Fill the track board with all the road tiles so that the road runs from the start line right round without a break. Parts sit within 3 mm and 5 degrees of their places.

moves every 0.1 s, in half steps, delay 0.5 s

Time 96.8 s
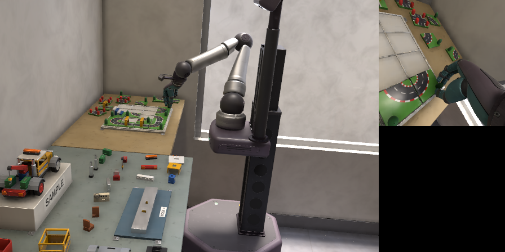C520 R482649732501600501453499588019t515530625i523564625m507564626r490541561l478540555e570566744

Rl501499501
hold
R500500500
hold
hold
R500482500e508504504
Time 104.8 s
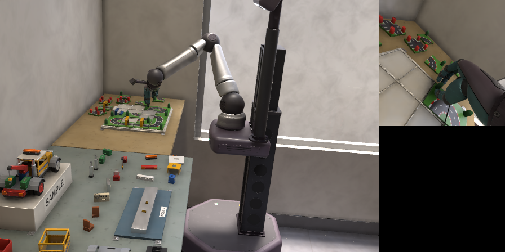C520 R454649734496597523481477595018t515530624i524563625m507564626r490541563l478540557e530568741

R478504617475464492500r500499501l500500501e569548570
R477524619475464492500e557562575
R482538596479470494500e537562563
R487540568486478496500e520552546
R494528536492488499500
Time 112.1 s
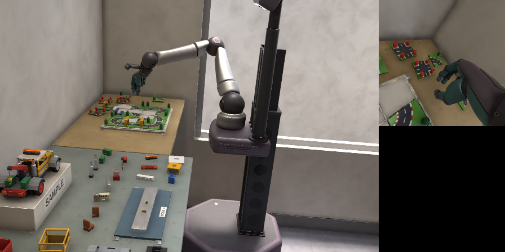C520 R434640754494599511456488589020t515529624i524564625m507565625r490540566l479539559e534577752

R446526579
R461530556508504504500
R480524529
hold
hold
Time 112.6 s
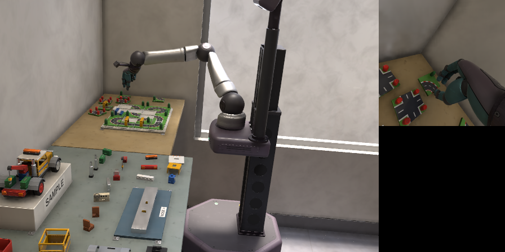C520 R418641777492598518461480590020t515529624i524564625m507565625r490540566l479539559e522586753

hold
hold
hold
hold
hold
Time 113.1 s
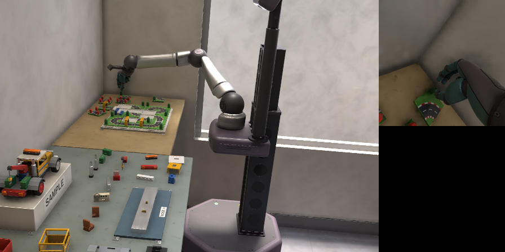C520 R411645787491597523464476590020t515529624i524564625m507565625r490540566l479539559e516591754

hold
R503512497
R502524496
R503534497
R502530499t500505500i500495500m500496500
R502520499
R500512497i500495500m500495500
Rt500504500i500496500m500495500
R502502499t500501500i500499500m499500500
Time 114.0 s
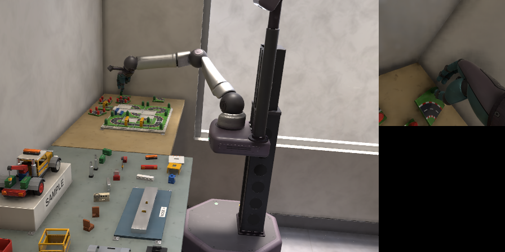C520 R411648787491597523464475590020t515529624i524564625m507565625r490540566l479539559e516592754

Rt500504499i499498499m500499499r500500499l500500499
Rr500500497l500500497
Rt500504499i500497499m500497499
R502496499r500500497
R502480499r499501498l500501498e501502502
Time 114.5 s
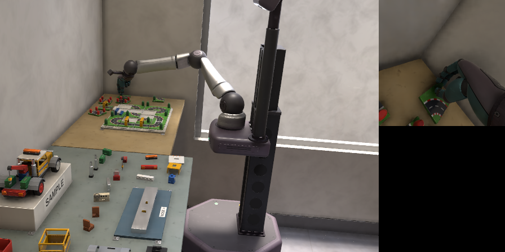C520 R411652787491597523464475590009t515534625i524558626m507559625r490540566l479539559e516593754

R502460496i499498500
R504436483
R509422464501498502500
R518432431503496503500e517454480
R522452401505496503500e519454479
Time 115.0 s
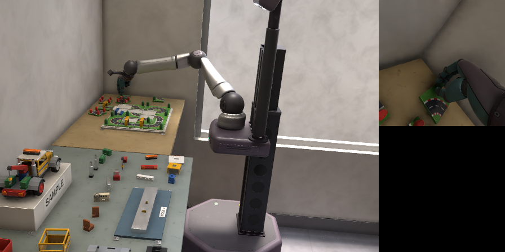C520 R411652787491597523464476590008t515535624i524557625m506559625r490540562l479540556e516593754

R526476382507496505500e515458477
R527488373507494505500e508462475
R527496370507494505500t500505499r500501499e502466472
R528498372507494505500l500500499e496468470
R528500372507494505500t500506498r500501498e490472466
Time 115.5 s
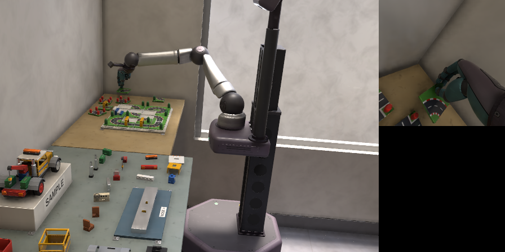C520 R413639777489596524463474589008t515535624i523557625m506559625r490541561l478540555e519585751

R526500379505494503500e485476466
R523500403505496503500t500504499m500499500e484484472
R516498432l501500500
R509498464r500500501
hold
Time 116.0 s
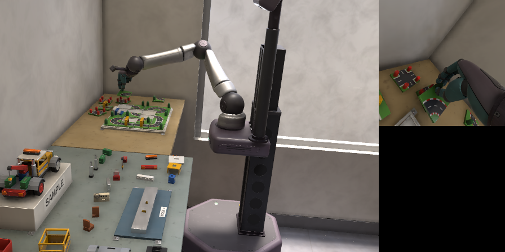C520 R418637749484594529460467586007t515536624i523557625m506559625r490542560l478540555e520577745

R502500496
hold
hold
R503498500
R503502500
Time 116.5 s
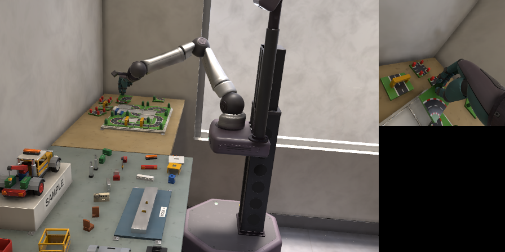C520 R421637735482593531459464584008t515536624i523557625m506559625r490542560l479540554e517575741

R501518502496498498500
R498534504493498498500
R498544504493498498500
R498540504
R500528500e489516509
R503518497
R508510494
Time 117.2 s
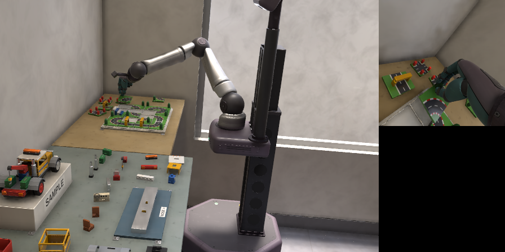C520 R421640735483594529458466584008t515536624i523557625m506559625r490542560l479540554e517576741

R509506492499500498500
R503512497491500492500
R497516505486500486500t500503499i500499499
R495516507484500487500t499500500i500499500m500499500
R498506504t500498501i499500500m500500499
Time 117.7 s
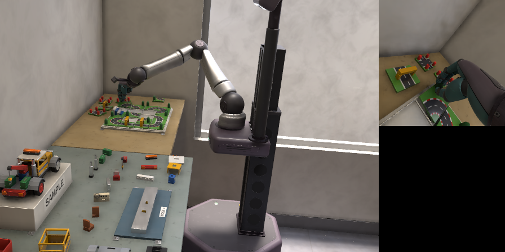C520 R421647735483595527458468585008t515536624i523557625m506559625r490542560l479540554e515579743

Rt500496500i499502500m500503500
R503498500500500500500t500494500i500504500m500505500
R502498499i500506500m500505500r500500502l500500502
Ri500505500m500502500r500498503l500499504
Ri500502500r500498503
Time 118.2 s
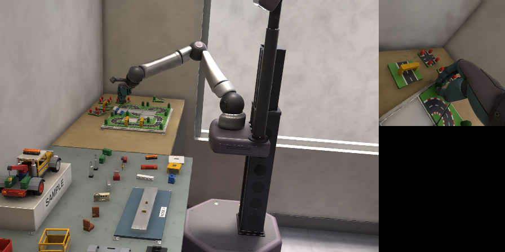C520 R420649735489597520456478587009t515536625i524558626m506560626r490542560l479540554e515581745

R503494500m500499500r500499503
R503480500l500500501
R500462503r500500502l501500501e509492498
R490448513499496498500e514492501
R478448529493490495500i500499500m500499500r500500501e513500510
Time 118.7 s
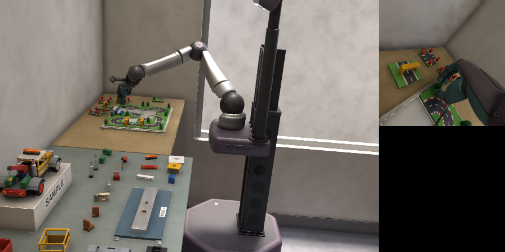C520 R420649735490597520456478587020t515530625i523565626m506565626r490540563l478540558e515580744

R455462556488480492500e509518524
R436480580483470489500e497540534
R423502595480466485500e482562538
R423514598480464485500e470572533
R436526580483472489500e467568523
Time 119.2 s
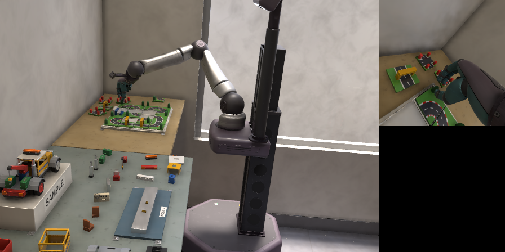C520 R419642737490598518454479586020t515530625i523564626m506564625r490540566l479539559e517579745

R455530556488478492500e470556514
R476524528
R491512511
hold
hold
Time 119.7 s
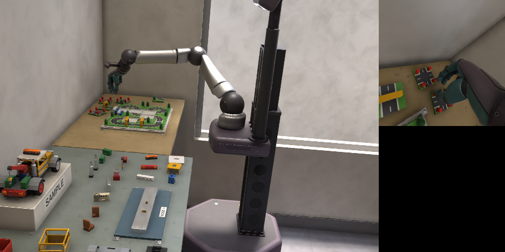C520 R404642755498600503434497575019t515530625i523563626m506564625r490540566l479539559e513591751

R502514499
R502528499498500501500
R502536499
R502532499t500506500i500494500m500495500
R502522499
R502514499i500493500m500495500
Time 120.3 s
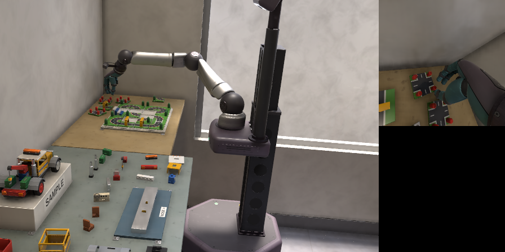C520 R401645759500600500430500571019t515530625i523563626m506564625r490540566l479539559e511595752

Ri500497499m500499499
Rt500505499i500496499m500497499r500500499l500500499
Rr500500497l500500498
Rl500500497
Ri499497499m500498499r500500497
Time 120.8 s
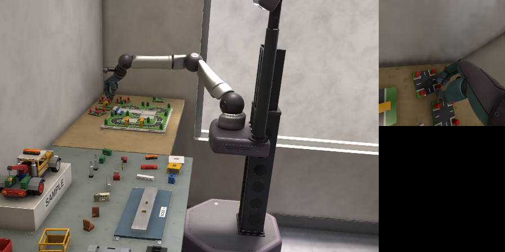C520 R401652759500600500430500571009t515534625i523558626m506559625r490540566l479539559e511597753

R502496499r500501498l500501498
R502480499
R503460497t501505498r500501499e502490496
R514436488e508476494
R528424477502502499500e516464492
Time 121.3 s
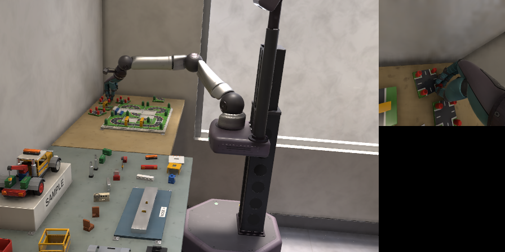C520 R401653759500600500430500571005t515536625i524555626m506558625r490540563l479539557e511597753

R551432455503502497500e532452491
R571452435505504496500e545446494
R585476421506504495500e551446496
R591488416505504493500e552448493
R594496413505504493500m500498499e548450489
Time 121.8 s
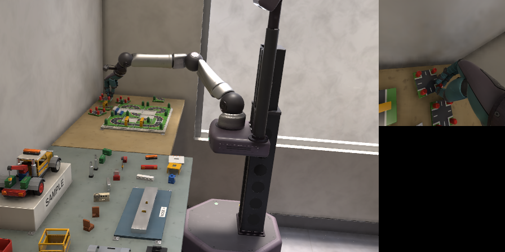C520 R402646758500600500430500572005t515536624i523555625m506557625r490541561l478540555e512593752

R596500412503504495500r500501499l500500499e545454486
R596500415503504495500e541454484
R596500415503504495500m500498500e537456479
R593500415505504493500e532458476
R589500420505504493500e526464475
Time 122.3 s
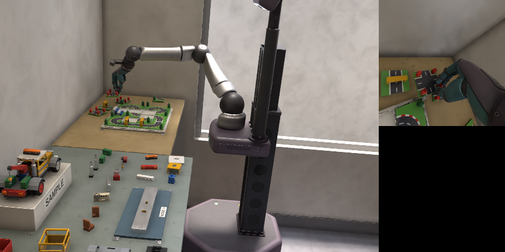C520 R418637743502600503432499573005t515536624i523555625m506557625r490541561l478540555e523582751

R571500435503504495500
R551500455
R528500474
hold
R505498496
